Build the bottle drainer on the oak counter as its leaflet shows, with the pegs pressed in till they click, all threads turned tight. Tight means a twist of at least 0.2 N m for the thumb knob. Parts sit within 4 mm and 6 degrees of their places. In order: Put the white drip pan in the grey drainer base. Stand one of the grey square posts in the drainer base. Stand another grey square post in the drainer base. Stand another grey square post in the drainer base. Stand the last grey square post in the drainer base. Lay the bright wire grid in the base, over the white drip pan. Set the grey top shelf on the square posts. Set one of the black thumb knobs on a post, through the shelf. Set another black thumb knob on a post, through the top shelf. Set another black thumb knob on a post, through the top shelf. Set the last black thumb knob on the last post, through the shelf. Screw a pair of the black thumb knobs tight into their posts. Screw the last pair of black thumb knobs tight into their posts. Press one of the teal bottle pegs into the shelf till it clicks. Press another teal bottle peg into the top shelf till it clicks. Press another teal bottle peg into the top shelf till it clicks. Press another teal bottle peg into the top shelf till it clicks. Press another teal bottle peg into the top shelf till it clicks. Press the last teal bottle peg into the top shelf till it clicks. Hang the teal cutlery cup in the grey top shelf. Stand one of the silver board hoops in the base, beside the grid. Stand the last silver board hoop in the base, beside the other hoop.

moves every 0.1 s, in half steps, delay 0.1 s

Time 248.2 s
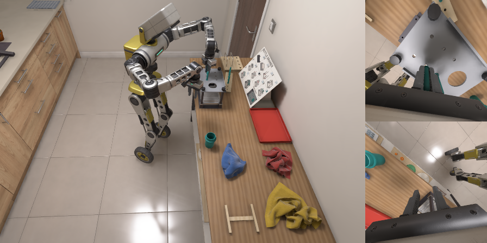C549 R526756525500600500417500556033e467707484 L554760592500600500552500415011e552704664

L500500500500502500500
hold
hold
hold
L500506500
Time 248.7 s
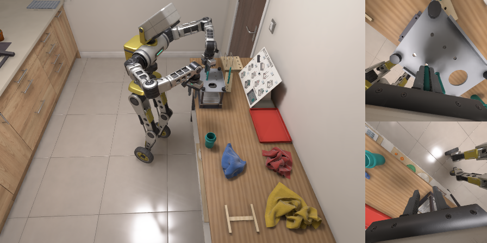C549 R526756525500600500417500556033e467707484 L554760592500600500551500414011e552705664

L500510500
L500512500
L501512499
L499512499
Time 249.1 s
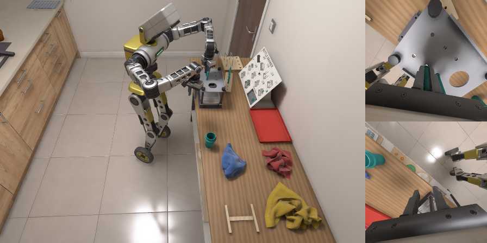C549 R526756525500600500417500556033e467707484 L554762592500600500551500414011e552705664

L499510499
L500506500
hold
hold
L500510500
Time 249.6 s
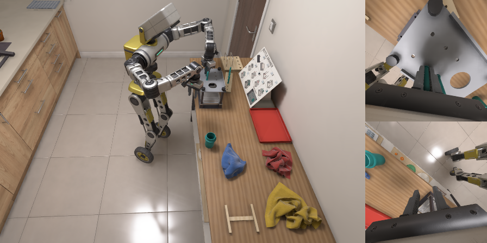C549 R526756525500600500417500556033e467707484 L554763591500600500551500414011e552706664

L500516500
L500520500
L500522500
L500514500
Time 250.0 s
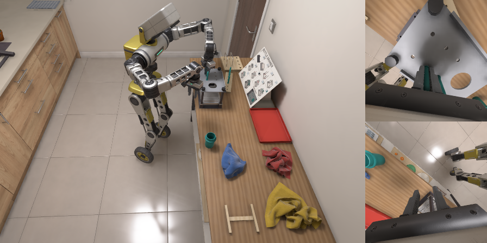C549 R526756525500600500417500556033e467707484 L554765591501600500551500414011e553707663

L500502500500500503512
L500500500
hold
hold
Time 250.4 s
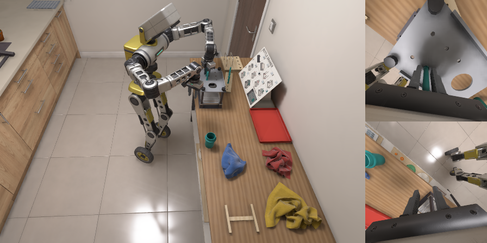C549 R526756525500600500417500556033e467707484 L554765591500600500551500414023e553707663

hold
hold
L500478500
L500456500
L500438500e493466499
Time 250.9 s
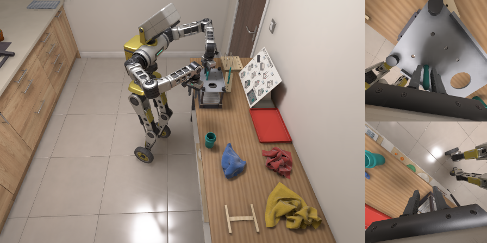C549 R526756525500600500417500556033e467707484 L554762591499600500551500414023e553707664

L501436501
L510444504
L520460511500498500500
L546484527
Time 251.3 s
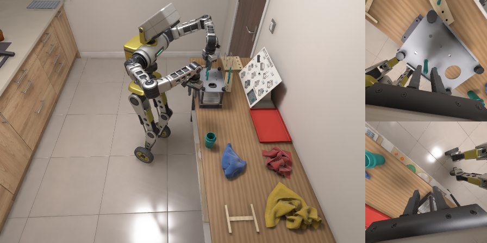C549 R526756525500600500417500556033e467707484 L556749593500600500552500414023e551700664

L570506540
L584520548500498500500
L590526551501498499504
L591528552501498499500e496514521
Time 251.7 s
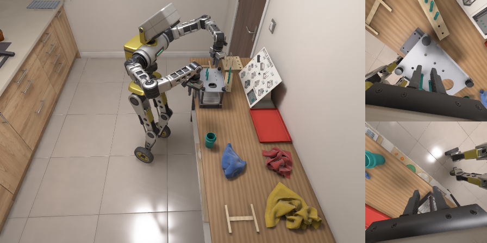C549 R526756525500600500417500556033e467707484 L571751601499600500552500415023e550703669

L590530551e499514513
L590536548499498499500e502518507
L586546547e503522503
L577558544501498499500
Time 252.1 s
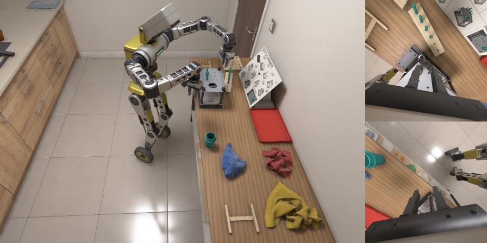C549 R526756525500600500417500556033e467707484 L592759613499600499554500416027e551708672

L569570538501498499500
L553582529
L537588519
L520574508
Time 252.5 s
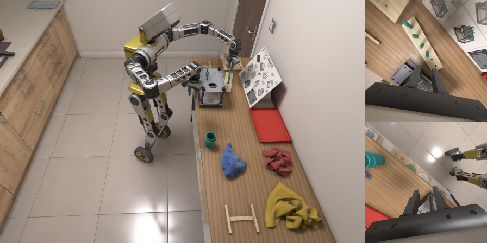C549 R526756525500600500417500556033e467707484 L604776620499600500554500416027e552716669

L509554503
L503528500
hold
hold
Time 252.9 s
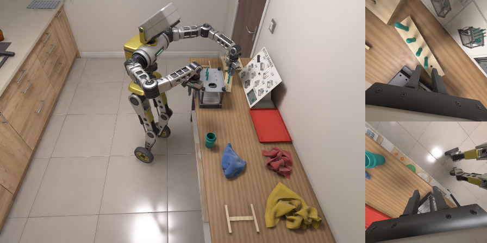C549 R526756525500600500417500556033e467707484 L605784620500600500554500416027e553719668

hold
L500520500e501502499
L500544500e503510494
L500562500
L500566500
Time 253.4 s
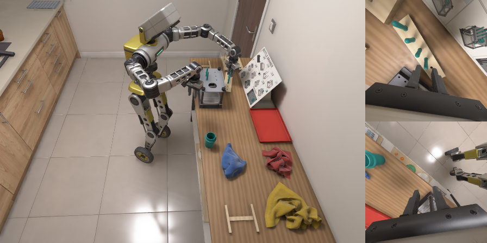C549 R526756525500600500417500556033e467707484 L605788620500600500554500416027e553720668

L500556500
L500544500
L500534500
L500530500
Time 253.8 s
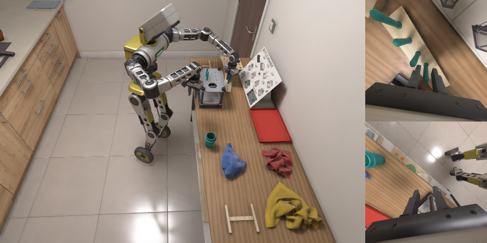C549 R526756525500600500417500556033e467707484 L605800620500600500554500416027e553726666

L500518500
hold
hold
L500500500500500500473
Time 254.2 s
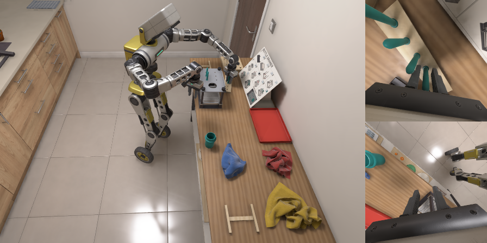C549 R526756525500600500417500556033e467707484 L605804620500600500554500416027e553728665

hold
hold
hold
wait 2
L500478500
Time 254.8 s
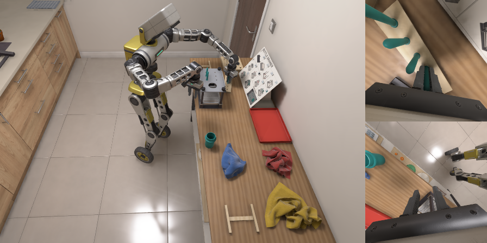C549 R526756525500600500417500556033e467707484 L605804620500600500554500416011e553728665

L497454500
L492430503
L482416507e495454531
L468410513
